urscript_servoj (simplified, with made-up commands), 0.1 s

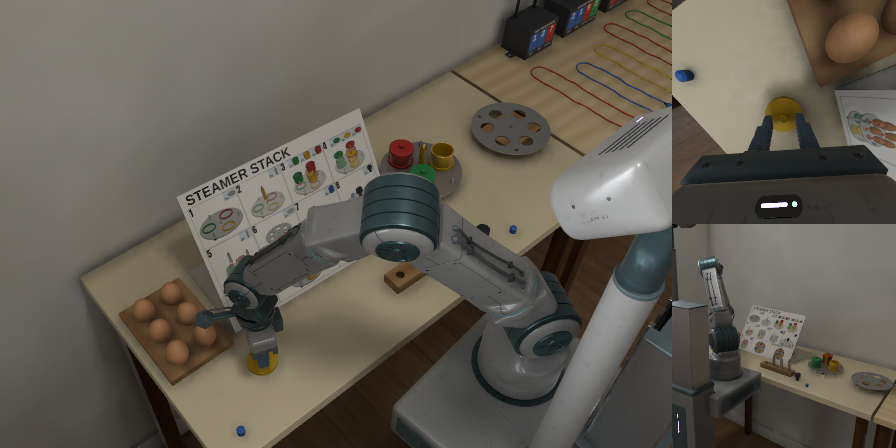R joints -59 36 -25 112 24 37 136, 427 295 34, 1 0 -100, 89 -45 1, 32. Torso joints 537. Base. Camera -162 700 1187, 46 -48 -75, -72 -70 0
servoj([-1.0299, 0.6247, -0.4402, 1.9592, 0.4141, 0.6397, 2.3692])
rq_move(180)
set_torso([0.537])
set_base([0.000, 0.000, 0.0000])

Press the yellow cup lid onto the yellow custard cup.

servoj([-1.0194, 0.6453, -0.4264, 1.9626, 0.4291, 0.6142, 2.3572])
